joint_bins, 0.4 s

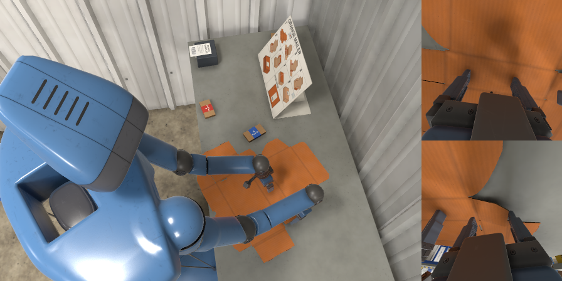R joints 10 25 61 7 -105 -6, 509 -263 814, -30 16 -94, -7 -99 -15, 71. L joints -35 27 57 -4 -76 26, 535 -80 797, 16 -2 -99, -16 -99 -1, 92. Torso joints 725. Base. Camera 31 -507 2404, 24 41 -88, 80 -60 -6

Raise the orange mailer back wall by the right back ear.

149 136 116 175 115 109 187 129 127 130 128 127 127 255 128 128 128 128
